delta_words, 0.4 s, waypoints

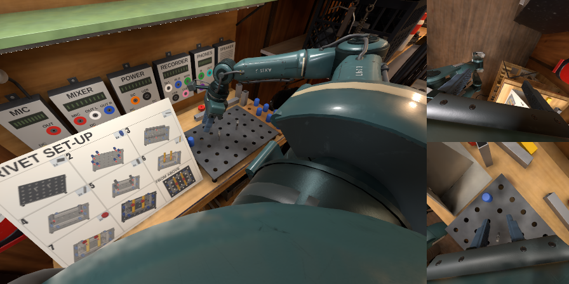R -28 423 466, -30 95 -5, -16 0 99, 37. L -387 335 -150, 0 100 1, -70 -1 71, 110. Base. Head -49 48. Camera 548, 0 74 67, 100 0 0

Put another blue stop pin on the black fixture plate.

R right 113 down 2 away 81 tipaway 1 tipright 8 L right 0 B500500500
